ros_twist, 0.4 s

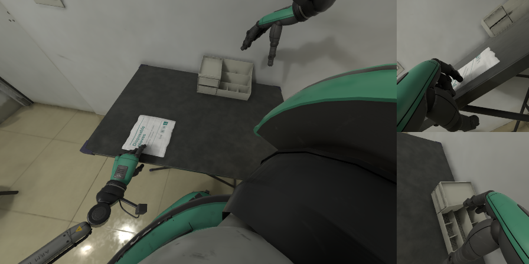R 365 -500 1057, 0 0 -100, 100 0 0, 96, tips 15 -12 123, 21 106 124, 4 106 125, -13 107 122, -28 104 102. L 391 -20 757, 46 -46 -76, -53 54 -66, 46, tips 15 -6 124, 15 -89 126, 6 -44 75, -10 -40 66, -21 -39 60. Camera 116 -45 1275, 40 -38 -84, -59 -80 8

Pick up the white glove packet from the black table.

right_twist: {linear: {x: 0.000, y: 0.000, z: 0.000}, angular: {x: 0.00, y: 0.00, z: 0.00}}
right_gripper: {position: 0.096}
right_thumb: {thumb_x: 0.000, thumb_y: 0.000, thumb_z: 0.000}
right_index: {index_x: 0.000, index_y: 0.000, index_z: 0.000}
right_middle: {middle_x: 0.000, middle_y: 0.000, middle_z: 0.000}
right_ring: {ring_x: 0.000, ring_y: 0.000, ring_z: 0.000}
right_little: {little_x: 0.000, little_y: 0.000, little_z: 0.000}
left_twist: {linear: {x: -0.045, y: 0.046, z: 0.000}, angular: {x: 0.00, y: -0.01, z: 0.00}}
left_gripper: {position: 0.044}
left_thumb: {thumb_x: 0.000, thumb_y: 0.000, thumb_z: 0.000}
left_index: {index_x: 0.001, index_y: 0.003, index_z: -0.001}
left_middle: {middle_x: 0.000, middle_y: 0.000, middle_z: 0.000}
left_ring: {ring_x: 0.000, ring_y: 0.000, ring_z: 0.000}
left_little: {little_x: 0.000, little_y: 0.000, little_z: 0.000}
